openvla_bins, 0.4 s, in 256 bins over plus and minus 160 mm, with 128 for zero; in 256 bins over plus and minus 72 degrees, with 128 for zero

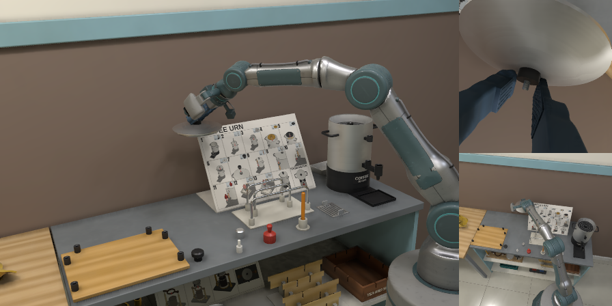R -123 -113 1528, -61 46 64, -58 29 -76, 27. Base. Camera 1550, -4 -94 -33

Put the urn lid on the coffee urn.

160 123 130 129 130 128 0 128 128 128
